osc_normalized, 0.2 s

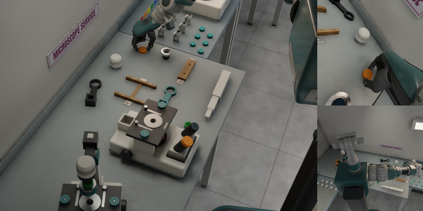R 520 -509 17, 0 1 -100, 98 20 0, 15, tips 15 26 124, 16 68 125, 7 44 63, -10 41 57, -22 41 51. Base. Camera 385 862 1186, 3 -68 -73, -99 -9 5

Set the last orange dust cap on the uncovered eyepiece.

[-0.002, -0.003, 0.060, 0.000, 0.000, 0.000, 0.99, 0.000, 0.000, 0.000, 0.000, 0.000, 0.000, 0.000, 0.000, 0.000, 0.002, 0.011, -0.005, -0.004, 0.011, -0.003, 0.000, 0.000, 0.000]
